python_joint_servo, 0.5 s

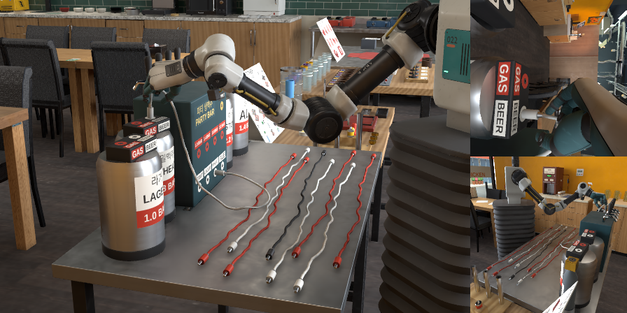R joints 40 17 85 -24 -73 -18, 599 -491 315, 3 -74 -67, 99 -8 13, 14, tips 15 28 125, 14 71 126, 6 44 76, -10 40 66, -21 39 59. Torso joints 360. Base. Camera 1060 946 630, -41 -86 -30, -90 43 0
arm.servo_j([0.702, 0.298, 1.477, -0.421, -1.281, -0.315])
arm.gripper.move(0.014)
arm.move_thumb(0.015, 0.028, 0.125)
arm.move_index(0.014, 0.071, 0.126)
arm.move_middle(0.006, 0.044, 0.076)
arm.move_ring(-0.010, 0.040, 0.066)
arm.move_little(-0.021, 0.039, 0.059)
torso.move(0.360)
base.move(0.000, 0.000, 0.000)

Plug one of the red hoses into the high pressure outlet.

arm.servo_j([0.396, 0.396, 1.948, -0.526, -1.413, -0.163])
arm.gripper.move(0.011)
arm.move_thumb(0.015, 0.029, 0.125)
arm.move_index(0.015, 0.065, 0.125)
arm.move_middle(0.006, 0.044, 0.075)
base.move(0.000, 0.000, 0.001)
